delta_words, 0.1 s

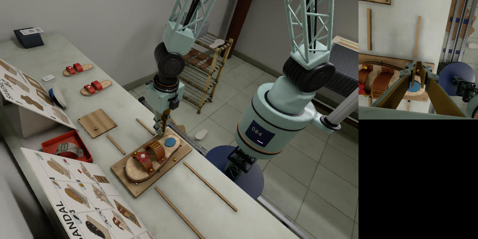R 11 636 536, 0 100 0, 69 0 72, 12. Camera 693, 11 72 69, 99 -15 0

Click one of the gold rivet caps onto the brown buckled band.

R left 8 up 38 near 11 tipaway 0 close 11
